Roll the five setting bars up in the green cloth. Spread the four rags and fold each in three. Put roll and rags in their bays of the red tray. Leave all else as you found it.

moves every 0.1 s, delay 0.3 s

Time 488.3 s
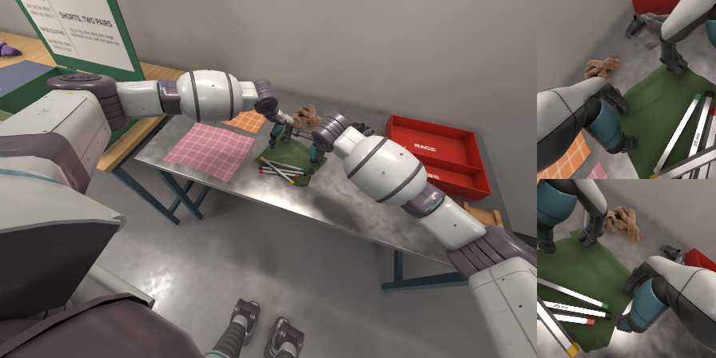C557 R547657368492598481540520589060t521518653i530598654m506599654e617606266 L512657399485598486430479432060t522482653i530402655m506402654e398571346 E524557

R504503506 L505503505
R506501508 L506501507
R508501509 L507502509
R509500511 L509501511
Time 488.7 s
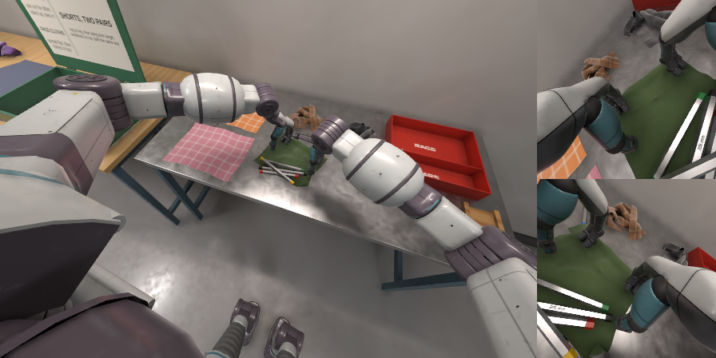C557 R548661369492598481540520589060t521518653i530598654m506599654e617607266 L513660400485598486430479432060t522482653i530402655m506402654e400572346 E524557

R510500513 L511500513
R511501514 L511500514
R512501515 L511500515
R512500516 L512500516
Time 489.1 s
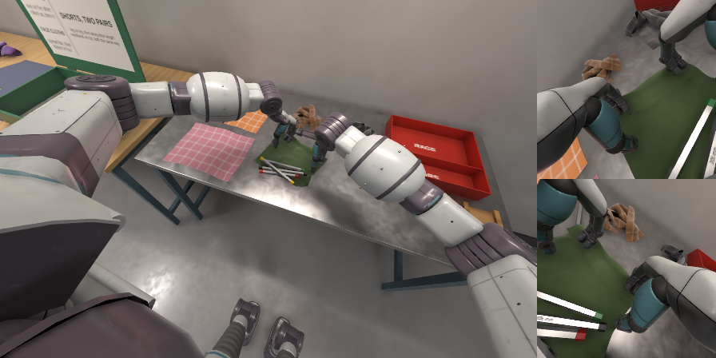C557 R550661373492598481540520589060t521518653i530598654m506599654e616606267 L515661403485598485430479432060t522482653i530402655m506402654e404573348 E524557

R513500516 L512500516
R513500516e500493507 L512500515
R512500515 L512501514
R511500515 L512501514e516499505
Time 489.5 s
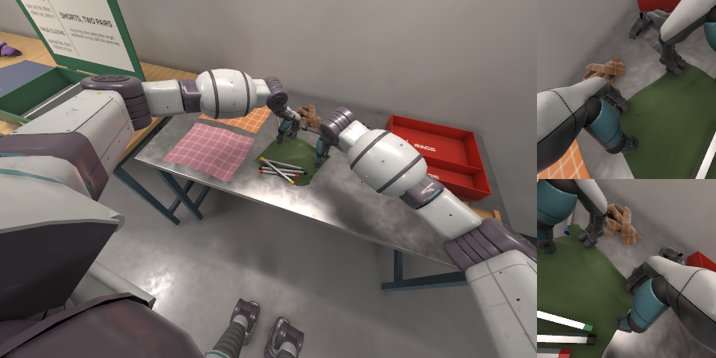C557 R556661380492598481540521589060t521518653i530598654m506598654e616605270 L521661410485598485430479432060t522482653i530402655m506402654e410574350 E524557

R510500513 L510500513
R510500512500500500500 L508500512
R508500509 L507500509
R505500507 L506500507
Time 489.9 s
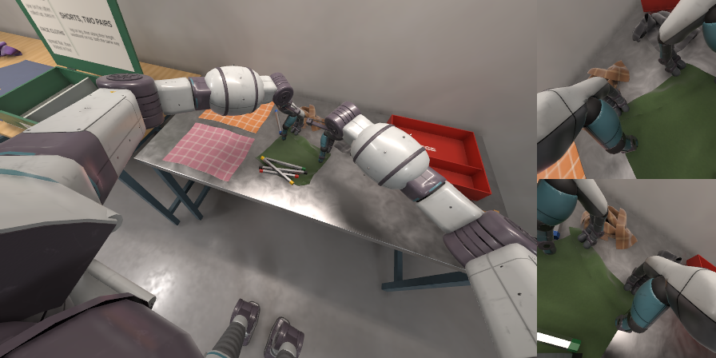C557 R561661386492598481540521589060t521518653i530598654m506599654e615602272 L526660416485598485430479432059t522482653i530402655m506402654e417575352 E524557

R503500504 L504500504m500499501
R501500502
Lm500499500
Li500498500
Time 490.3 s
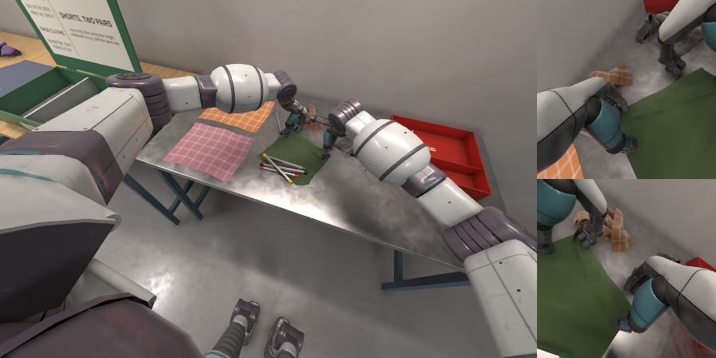C557 R564661390492598481540521589060t521518653i530598654m506599654e614601274 L528660420485598485430479432059t522482653i530403655m506402654e422575353 E524557

hold
Li500499500
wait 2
R499492498 L499492501500502499500
R499483497 L497483501501503499500
R498477495 L495477502502504498500
R497480493 L495480502502506498500
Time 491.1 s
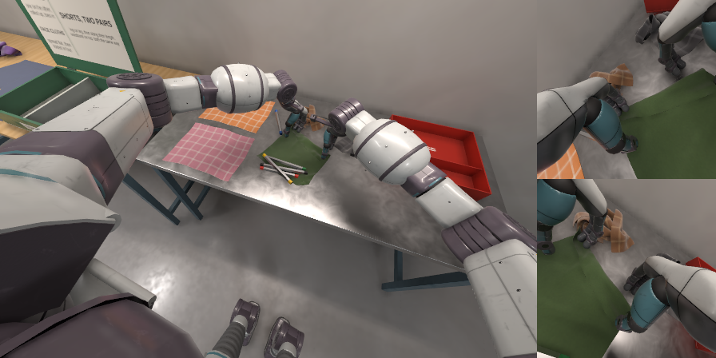C557 R564661390492598481540521589060t521518653i530598654m506599654e614601274 L528660420485598486430479432060t522482653i530402655m506401654e422575353 E524557

R493485492500501500500e505495499 L493487503501507498500
R489490492501502500500e502497500 L493492506501507498500
R481493490501504499500 L492496509501509497500m500501500
R473494488502506498500 L491497511501510497500
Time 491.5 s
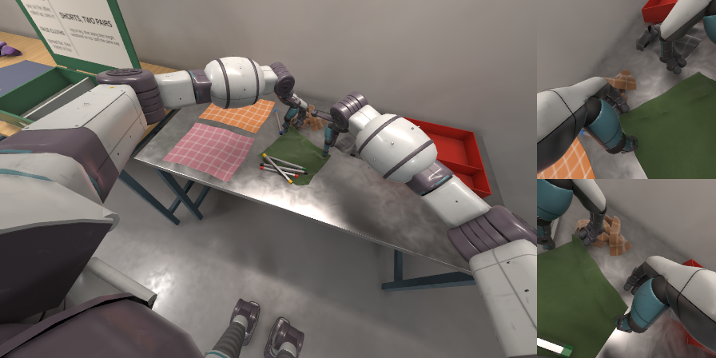C557 R563654388492598481540520590060t521518653i530598654m506599654e616599274 L527654421487598488426482435061t522482653i530401655m506401654e418572353 E524557

R466494486503508497500 L489497513501511496500e495499499
R461494485503509497500 L489497514502512496500
R457495485503510497500 L489497516502513496500
R455495486503511497500e474509514 L490498517501513496500
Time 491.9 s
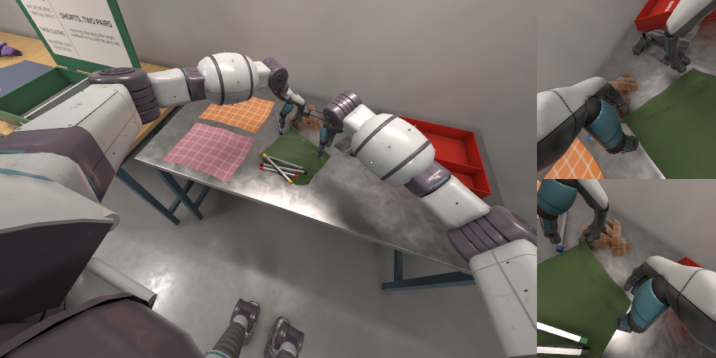C557 R555650384492598484545518588060t521518653i530598654m506599654e615600274 L524650424489599492417486445060t522482653i530401655m506402654e415572352 E524557

R454496486503511497500e471509516 L490497518501513496500
R454496486503511497500e467510516 L489498518501513497500
R455498486503511496500e464511515 L490499517501512497500
R458498487504511496500e464509514 L491498516501511497500
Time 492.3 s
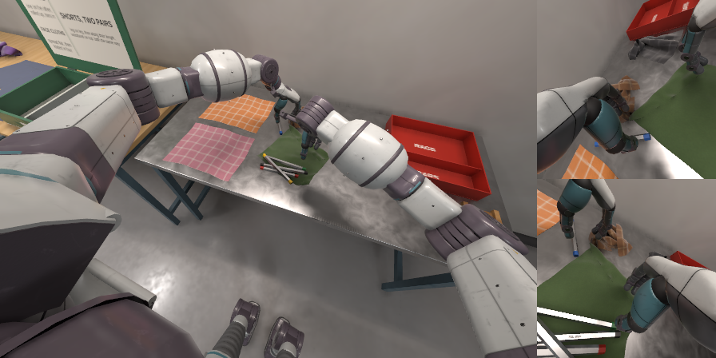C557 R539648378494599490558511581060t521518653i530598654m506599654e607604278 L520649431493600496408492461060t522482653i530401655m506402654e415573352 E524557

R462498489503510497500e466507513 L492499514501510498500
R467498491502508498500 L493499512501508498500
R475498493502506498500 L495499509501506498500
R482499494501504498500 L496500507501505499500
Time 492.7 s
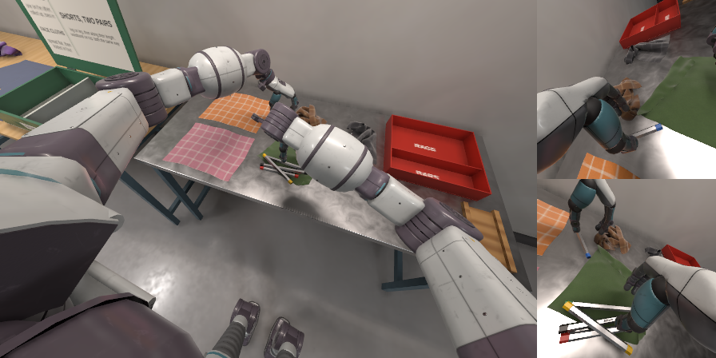C557 R520646372497600497571504571060t521518653i530598654m506599654e593608283 L516648438498600498402497478060t522482653i530401655m506402654e419575352 E524557

R490500497 L498500504
R497500499500501500500
R500500500
hold
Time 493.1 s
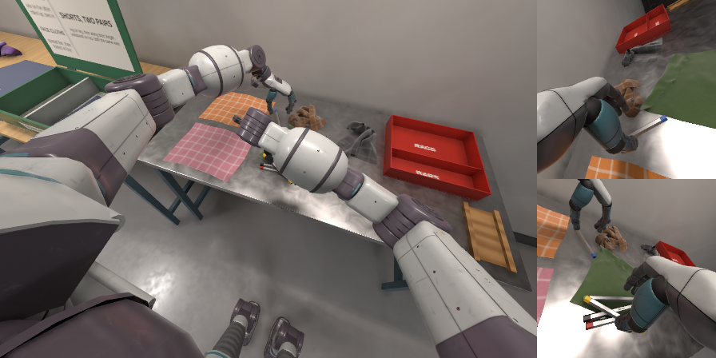C557 R509645369500600500577500564060t521518653i530598654m506599654e583611287 L513648442500600500401500489060t522482653i530401655m506402654e423576353 E524557

hold
Lt499504501i499496501m500505498
Lt500513501i497485501m501525485
Lt500522500i494480500m502540461
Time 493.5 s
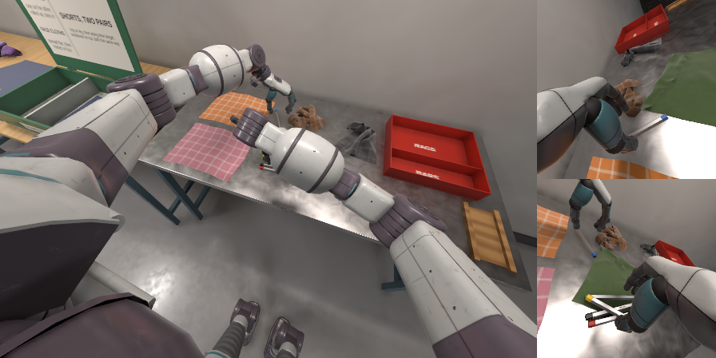C557 R508645369500600500578500563060t521518653i530598654m506599654e581611287 L513648442500600500401500489060t522482653i530401655m506402654e423576353 E524557

Lt501522499i493475497m502535450
Lt500520498m502519460
Lt500512498i497490498
Lm501503491
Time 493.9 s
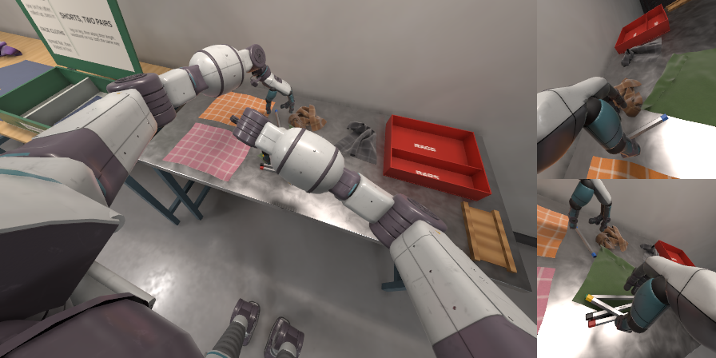C557 R508645369500600500578500563060t521518653i530598654m506599654e581611287 L513648442500600500401500489068t521498654i525384656m507435628e423576353 E524557

Lm500500494
Lm500499495
Rt500497500i499505501m500494498 Lm500499497
Rt500487502i497515502m500479486
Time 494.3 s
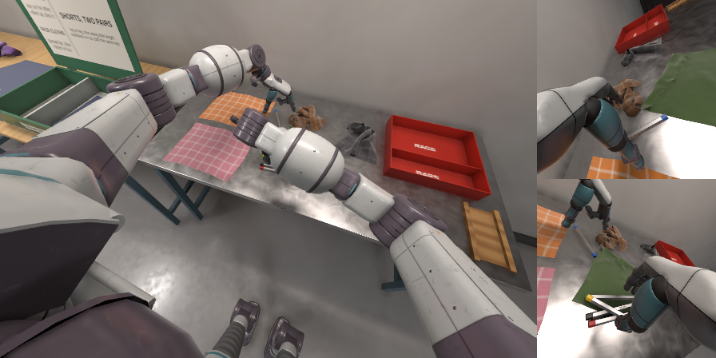C557 R508645369500600500578500563060t521518653i530598654m506599654e581611287 L513648442500600500401500489084t521513652i521372653m509447597e423576353 E524557

Rt500476500i494523500m501463465
Rt500474498i493522498m502463449
Rt501481497i495516497m502480457
Rt500490498i497509498m501492474
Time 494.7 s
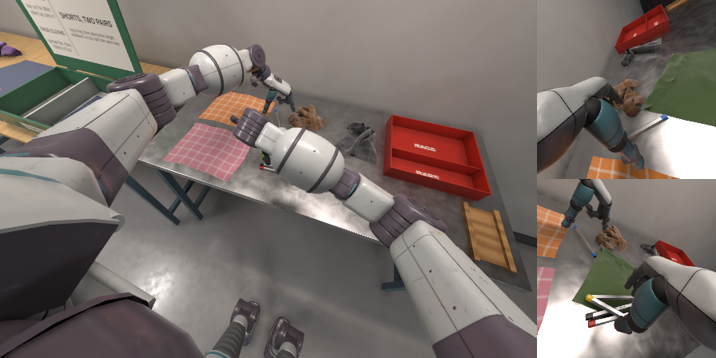C557 R508645369500600500578500563066t521510655i528608656m506584646e581611287 L513648442500600500401500489084t521514652i521373653m509446593e423576353 E524557

Rm501498490
Rt500499500m500499495
hold
Rm500500499
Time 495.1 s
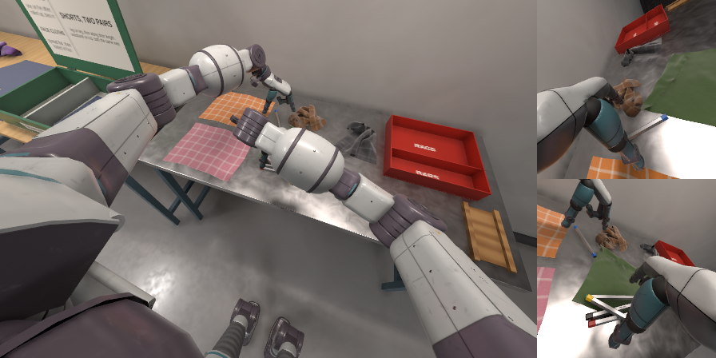C557 R508645369500600500578500563085t521487652i522629653m508555596e581611287 L513648442500600500401500489084t521514652i521373653m509446593e423576353 E524557

Ri500499500 Li500501500
Rt500503501i500496501 Lt500497501i500504501
R500501500t500507501i500493501 Lt500493501i500507501
Rt500510501i500494500 Lt500490501i500506500
Rt500511501i500494499 Lt500489501i500506499
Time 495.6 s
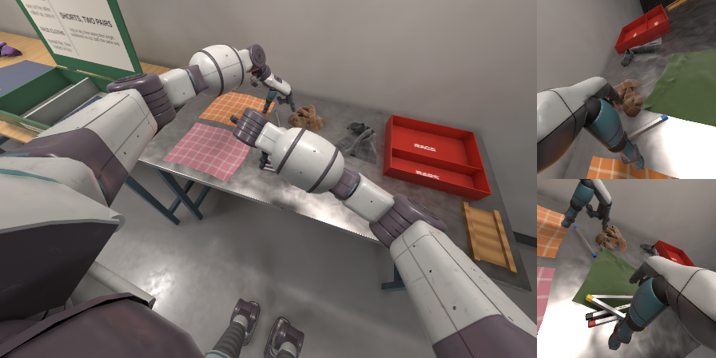C557 R508645369500600500578500563084t521486652i522627654m508554593e581611287 L513648442500600500401500489084t521514652i521373654m509446593e423576353 E524557

Rt500510500i500497498 Lt500490500i500503498
Rt500511500 Lt500489500
Rt500511500i500497499 Lt500489500i500503499
Rt500510499i500494500 Lt500491499i500506500
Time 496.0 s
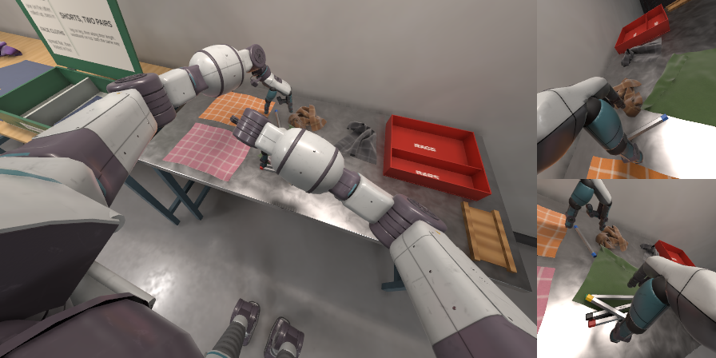C557 R508646369500600500578500563068t522496653i522614657m508554593e581611287 L513648442500600500401500489068t522504653i522386657m509446593e423576353 E524557

Rt500510493i499490496 Lt500490493i499510496
Rt501510487i500489491 Lt501490487i500511491
Rt502510483i501490486 Lt502490483i502510486
Rt502506487i503491484 Li503508484
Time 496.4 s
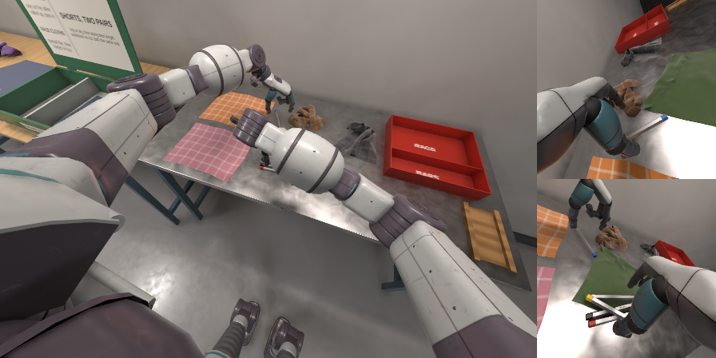C557 R508646369500600500578500563052t522509653i522609655m508554593e581611287 L513648442500600500401500489053t522491653i522391655m509446593e423576353 E524557

Rt501507492i502491489 Lt501494492i502508489
Rt500508496i502491494 Lt501492496i502509494
Rt500508498i501491499 Lt500491498i501510499
Rt500508499i501495500 Lt500491499i501505500
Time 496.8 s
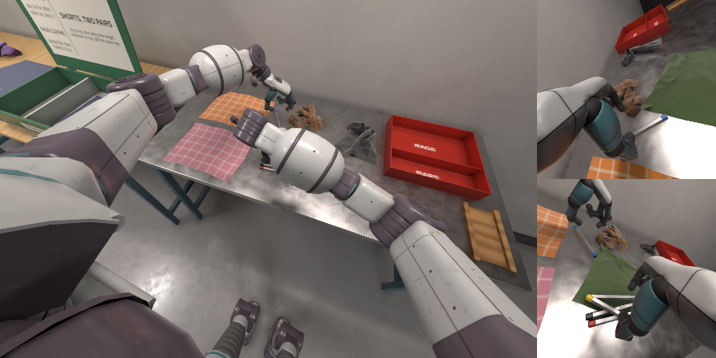C557 R508646369500600500578500563032t524522637i523595641m508554593e581611287 L513648442500600500401500489032t524478637i523405641m509446593e423576353 E524557

Rt500502501i500499500 Lt500496500i500501500
Rt501501499i501494498m500500498 Lt501500499i501506498m500500498
Rt500497500i500498500m500500499 Lt500504500i500502500m499500500
Rt500501499m500500501 Lt500501500m500500501
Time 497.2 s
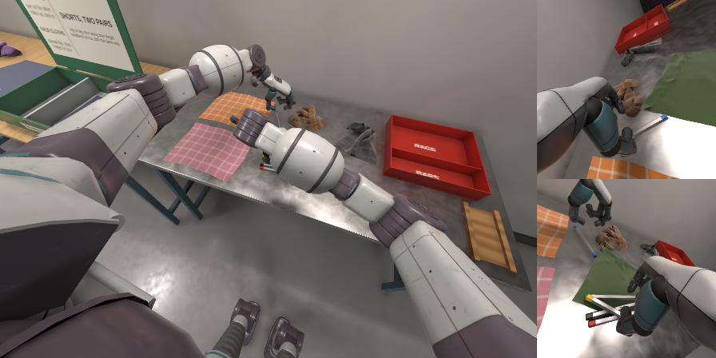C557 R508646369500600500578500563018t524531633i525584635m508554593e581611287 L513648442500600500401500489018t524469633i525416635m509446593e423576353 E524557

Rt500502500i500498500m500500501 Lt500499500i500501500m500500501
Rt501509498i502492497m500500497 Lt500491497i501508497m500500497
Rt500502500i500501500m500500499 Lt500499500i500499500m500499500
Rm500500501 Lt500499500i500499500m500500501
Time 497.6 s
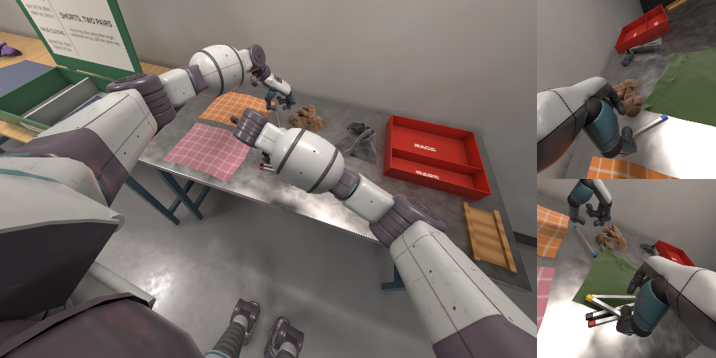C557 R508646369500600500578500563017t524531633i526581635m508554592e581611287 L513648442500600500401500489017t524470633i526418635m508446593e423576353 E524557

Lt500502502i499495502m500500502
L500501500
R500501500
L500501500
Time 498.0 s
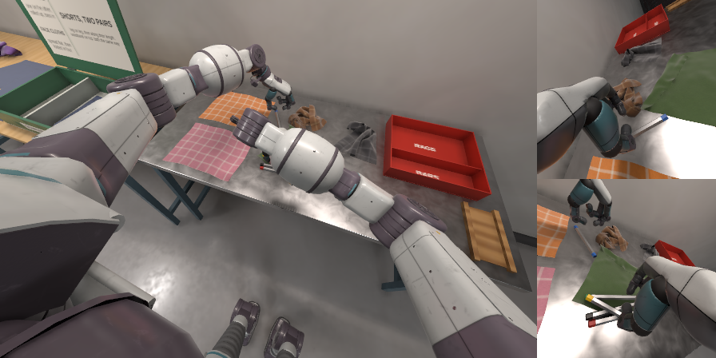C557 R508646369500600500578500563011t525536632i526580635m508554592e581611287 L513648442500600500401500489013t524466632i526420634m508445592e423576353 E524557

R500501500 L500501500
R500501500
L500501500
R500501500 L500501500
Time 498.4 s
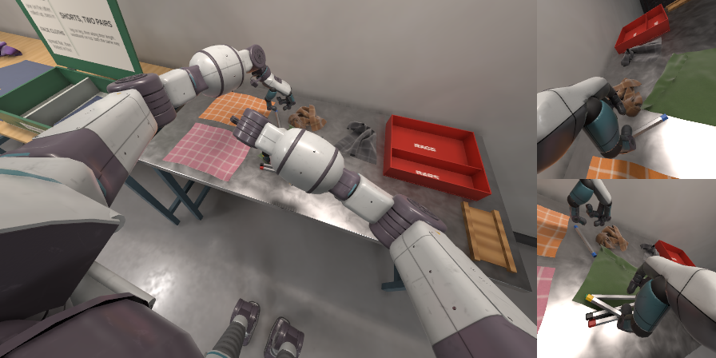C557 R508646369500600500578500563014t524534633i526582635m508554593e581611287 L513648442500600500401500489014t524466634i526418635m508446593e423576353 E524557

R500501500 L500502500
R500502500
R500502500 L500502500
R500502500
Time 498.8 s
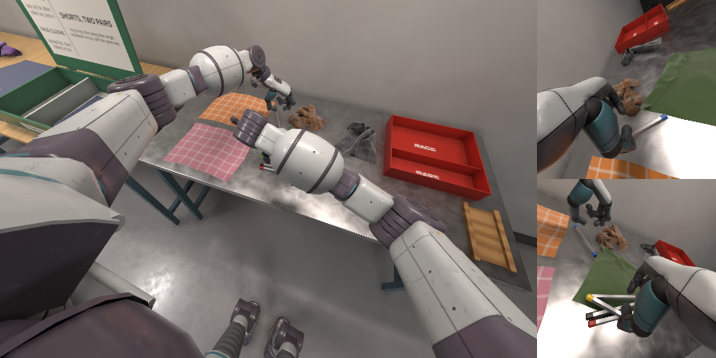C557 R508646369500600500578500563014t524534633i526582635m508554593e581611287 L513649442500600500401500489014t524466634i526418635m508446593e423576353 E524557

L500502500
R500502500
L500502500
R500502500 L500502500
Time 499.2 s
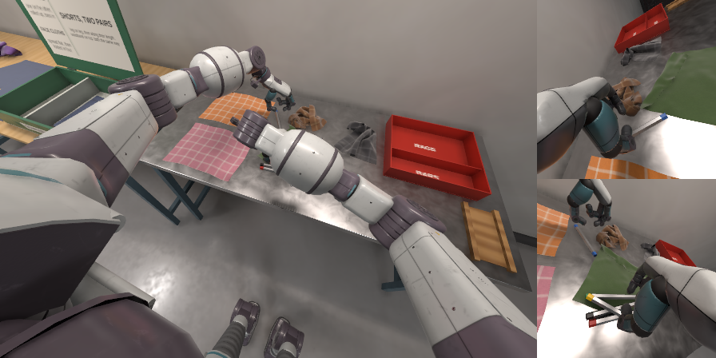C557 R508647369500600500578500563014t524534633i526582635m508554593e581612286 L513649442500600500401500489014t524466634i526418635m508446593e424576353 E524557

R500502500 L500503500
R500503500 L500503500
R500504500 L500504500
R500504500 L500505500
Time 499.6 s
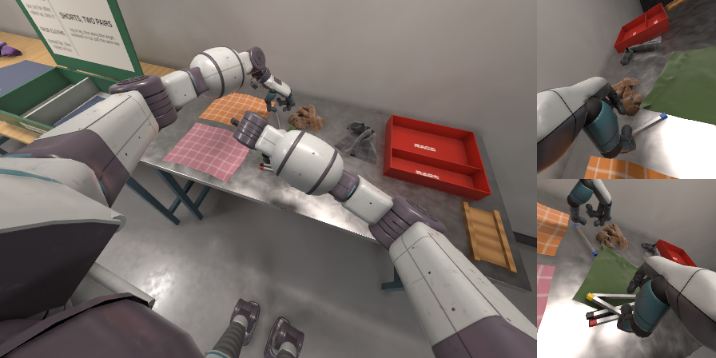C557 R508648369500600500578500563014t524534633i526582635m508554593e581612286 L513650442500600500401500489014t524466634i526418635m508446593e424577353 E524557

R500505500 L500506500
R501505500 L500507500
R501505500 L500507500
R500505500 L500507500
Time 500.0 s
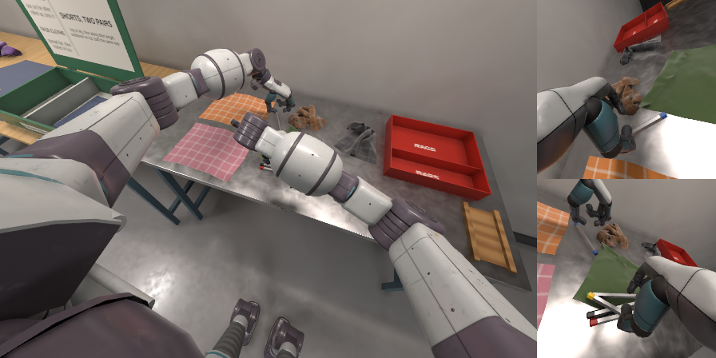C557 R508649369500600500578500563014t524534633i526582635m508554593e581613286 L513652442500600500401500489014t524466634i526418635m508446593e424578353 E524557

R499506500 L500506500
R499506500 L500506500
R500505500 L500506500
R500504500e502498501 L500505501
